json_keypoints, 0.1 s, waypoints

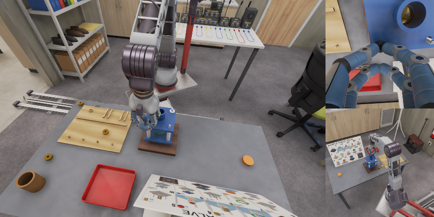R 744 -297 983, 0 0 -100, 63 78 0, 4, tips 18 -8 147, 18 12 148, -18 5 146, -18 -6 146. Base. Camera 1062 -397 1422, -60 31 -73, 43 90 4
{"arm": {"points": [744.0, -297.6, 1102.6, 736.3, -306.5, 982.6, 751.1, -288.0, 982.6], "thumb": [18.3, -7.9, 147.4], "index": [18.4, 11.8, 147.9], "middle": [-18.4, 4.9, 145.8], "ring": [-18.4, -6.3, 145.6]}, "base": [0.0, 0.0, 0.000]}

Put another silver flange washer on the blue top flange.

{"arm": {"points": [744.1, -296.3, 1090.3, 737.2, -304.2, 970.3, 749.7, -288.6, 970.3], "thumb": [18.3, 3.7, 142.2], "index": [18.4, -6.3, 139.9], "middle": [-18.4, -6.6, 140.2], "ring": [-18.4, 5.0, 140.1]}}
